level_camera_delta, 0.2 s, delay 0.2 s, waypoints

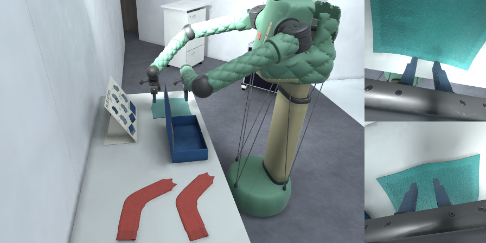R -194 940 1722, 0 100 -1, -12 0 99, 32. L 29 939 1749, 0 100 0, -12 0 99, 32. Base. Camera 1013, 0 55 84, 100 0 0

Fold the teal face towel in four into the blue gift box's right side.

R500508501500501499500 L501507499 B500500500
